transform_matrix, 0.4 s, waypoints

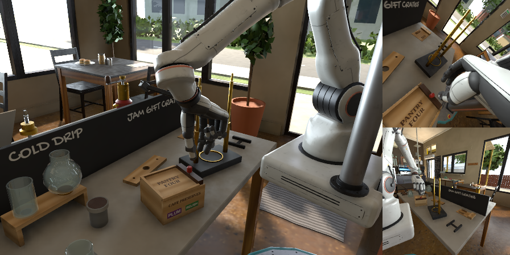R 308 331 940, -4 -2 -100, 17 -99 1, 31, tips 22 38 178, 34 91 178, 9 91 178, -14 57 94, -31 55 85. Base. Camera -212 884 1322, 66 -65 -38, -69 -72 4
matrix: 0.985 0.170 -0.035 0.308 0.169 -0.985 -0.018 0.331 -0.038 0.012 -0.999 0.940; gripper: 0.031; thumb: 0.022 0.038 0.178; index: 0.034 0.091 0.178; middle: 0.009 0.091 0.178; ring: -0.014 0.057 0.094; little: -0.031 0.055 0.085
base: 0.000 0.000 0.000

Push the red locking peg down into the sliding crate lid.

matrix: 0.985 0.169 -0.040 0.283 0.168 -0.985 -0.037 0.327 -0.046 0.030 -0.999 0.981; gripper: 0.055; thumb: 0.022 0.026 0.177; index: 0.034 0.107 0.178; middle: 0.009 0.107 0.178; little: -0.030 0.056 0.084
